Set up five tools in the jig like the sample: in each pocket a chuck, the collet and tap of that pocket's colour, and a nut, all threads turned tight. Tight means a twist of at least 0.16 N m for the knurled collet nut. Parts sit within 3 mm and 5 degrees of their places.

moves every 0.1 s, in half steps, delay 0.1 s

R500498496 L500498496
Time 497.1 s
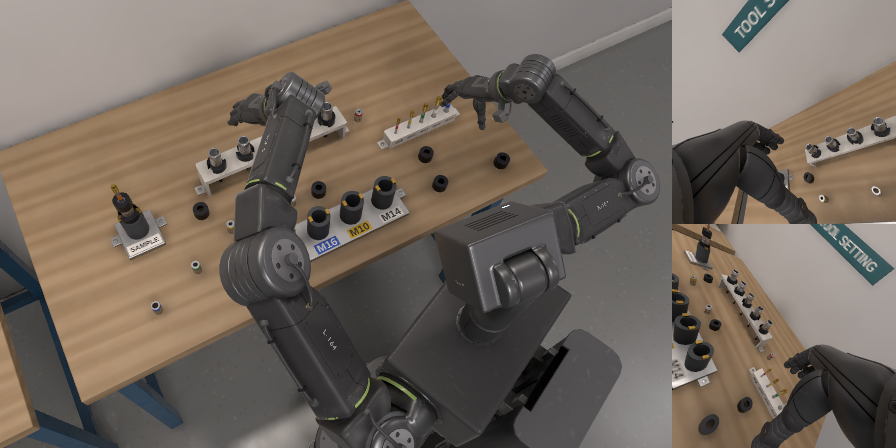C563 R581752447500600500423500564080t513490603i518589604m503590605r489590602l476588586e655741396 L475726415500600500577500436081t513510603i518411604m503410605r489410602l476412586e483679324

B501501495
B503503483
B505505467
B508507452
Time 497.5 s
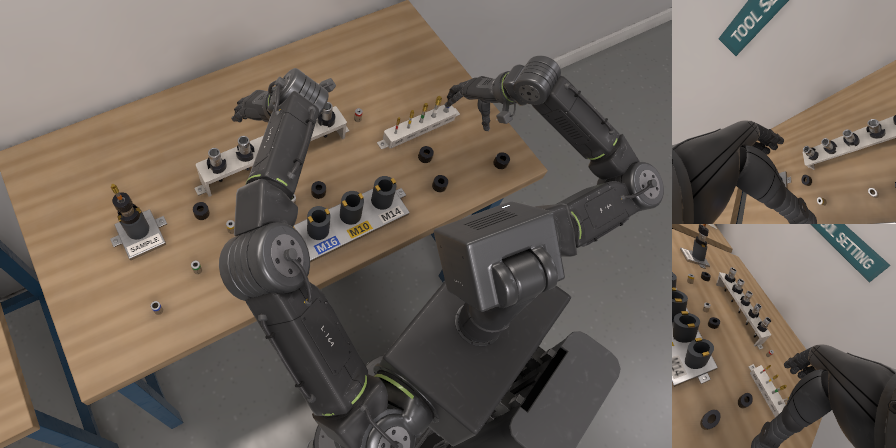C563 R587752446500600500426500568080t513490603i518589604m503590605r489590602l476588586e658741391 L480726420500600500574500432081t513510603i518411604m503410605r489410602l476412586e483679328

R501498498 B510509442
B511510436
B511510434
B511510436
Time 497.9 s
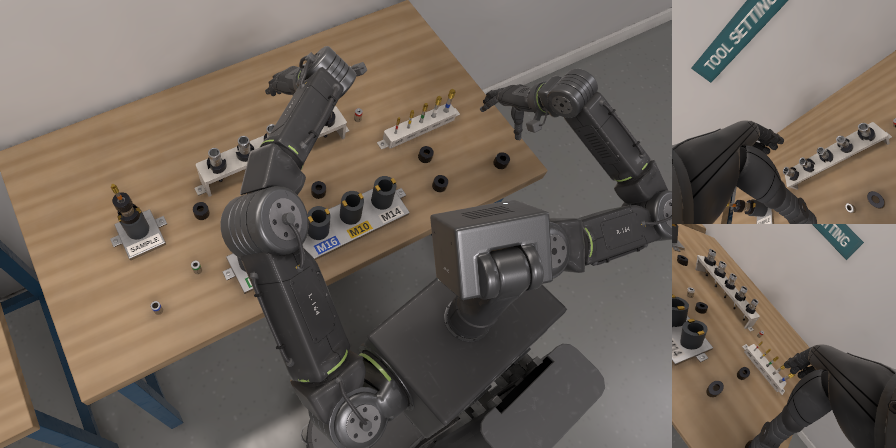C563 R607752441500600500440500580080t513490603i518589604m503590605r489590602l476588586e666741373 L496726435500600500560500420081t513510603i518411604m503410605r489410602l476412586e482679345

B509509444
B507507456
B505504471
B502502487
